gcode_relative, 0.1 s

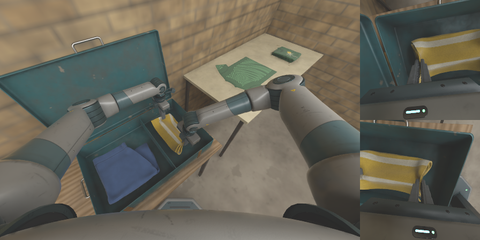R 495 -29 81, 11 9 -99, -79 -60 -14, 7. L 684 114 81, -1 0 -100, -80 -60 1, 6. Base. Head 0 54. Camera 131 0 809, 59 0 -81, 0 -100 0

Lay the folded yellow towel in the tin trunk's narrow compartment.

T1 G91 G1 X-1.7 Y-1.1 Z-5.5 A0.0 B0.0 C0.0 S6.3
T2 G91 G1 X-1.4 Y-1.4 Z-5.3 A0.0 B0.0 C0.0 S5.8
